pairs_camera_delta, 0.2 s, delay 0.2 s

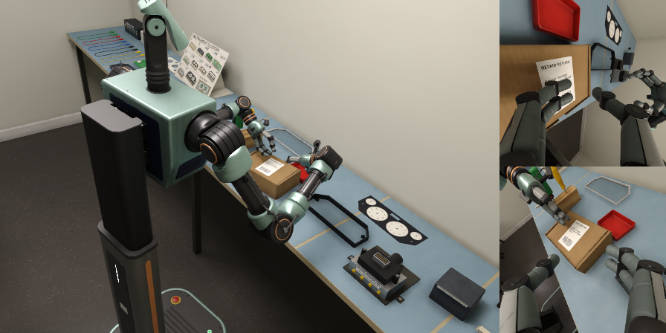R 192 -10 1590, -32 6 94, 92 25 30, 69, tips 0 -44 146, 12 42 147, -12 42 147. L 89 -68 1750, 54 84 -5, 44 -33 -83, 29, tips 0 23 146, 12 -25 147, -12 -22 147. Base. Camera 1924, 6 -81 -58

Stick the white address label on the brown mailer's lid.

R: position x=+0 y=+0 z=+1 rotation rx=-0.1 ry=+0.0 rz=-0.1 grip=+14 thumb thumb_x=+0 thumb_y=-7 thumb_z=+0 index index_x=+0 index_y=+7 index_z=+0 middle middle_x=+0 middle_y=+7 middle_z=+0 | L: position x=-83 y=-48 z=+11 rotation rx=+11.7 ry=+2.5 rz=-2.0 grip=+6 thumb thumb_x=+0 thumb_y=+3 thumb_z=+0 index index_x=+0 index_y=+0 index_z=-1 middle middle_x=+0 middle_y=-3 middle_z=+0 | base forward=+0 left=+0 turn_left=+0.0
